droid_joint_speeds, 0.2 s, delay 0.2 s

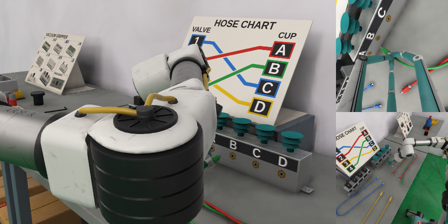R joints 100 79 -82 120 -112 67 43, 613 -320 867, 62 2 -79, -79 -3 -62, 0, tips 0 -1 196, 7 0 200, -5 1 200. Torso joints 202. Base. Camera -21 -803 1230, 69 67 -29, 70 -71 1

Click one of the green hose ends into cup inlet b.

[-0.01, -0.03, 0.01, -0.01, -0.02, 0.04, 0.05, 0.56, 0.000, 0.000, 0.000, 0.000, 0.000, 0.000, 0.000, 0.000, 0.000, 0.000, 0.000, 0.000, 0.00]
